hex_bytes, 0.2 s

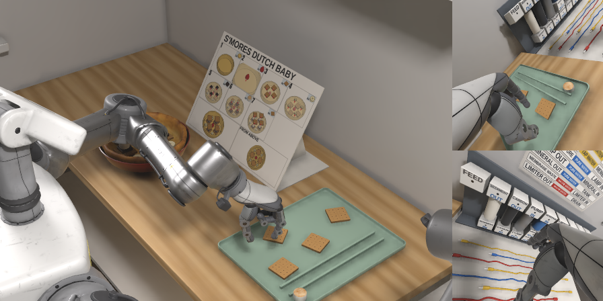R 437 927 850, 0 100 0, 97 0 24, 104, tips 9 -10 133, 25 112 135, 7 113 135, -11 113 131. L 67 1061 1198, 0 100 0, -97 0 -23, 22, tips 14 -24 134, 17 -78 136, 6 -47 80, -11 -43 72. Base. Camera 1163, -1 57 82, 100 1 0

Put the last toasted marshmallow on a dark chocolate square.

800800800800800800000800800800800800800800800800800800800A346F983A804803799C89800800800800800800800800800800800800800800800
